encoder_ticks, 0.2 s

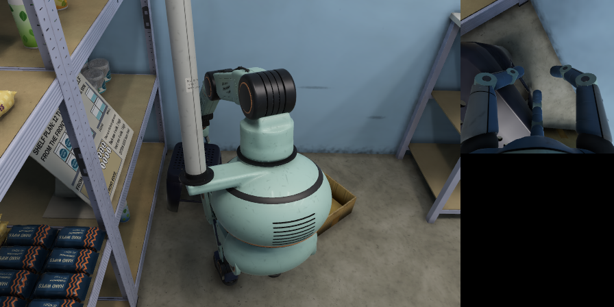R joints -4 96 37 -4 9 84, 646 56 199, 41 4 -91, 22 -97 6, 50, tips 0 -33 147, 29 16 147, -29 17 147. Torso joints 22. Base. Camera -780 336 1393, 71 -23 -66, -28 -96 2
2001,3143,2466,2005,2147,3004,50,0,-33,147,29,16,147,-29,17,147,22,0,0,2048

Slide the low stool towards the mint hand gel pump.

2001,3143,2466,2003,2145,3006,50,0,-33,147,28,17,147,-29,16,147,22,-8,3,2048
